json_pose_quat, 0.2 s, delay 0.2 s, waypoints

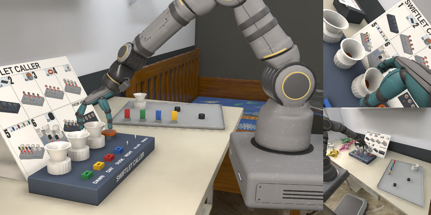R 550 -80 105, -2 -1 -100, 100 0 -2, 66, tips 13 0 105, 20 78 106, 5 79 106. Base. Camera 315 853 395, 5 -97 -24, -100 -6 1
{"arm": {"position": [0.550, -0.080, 0.105], "rotation": [0.003, -0.707, -0.707, 0.012], "gripper": 0.066, "thumb": [0.013, 0.000, 0.105], "index": [0.020, 0.078, 0.106], "middle": [0.005, 0.079, 0.106]}, "base": [0.000, 0.000, 0.000]}

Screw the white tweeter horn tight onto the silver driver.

{"arm": {"position": [0.553, -0.080, 0.110], "rotation": [-0.002, -0.298, -0.954, 0.001], "gripper": 0.067}}
